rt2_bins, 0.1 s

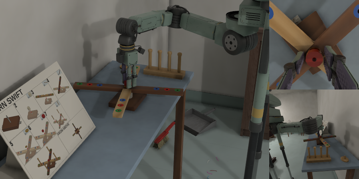R 650 198 96, 0 0 -100, -85 53 0, 42. Base. Camera -57 1765 898, 36 -82 -44, -92 -39 -1

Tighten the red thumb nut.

0 128 128 128 128 128 128 251 128 128 128
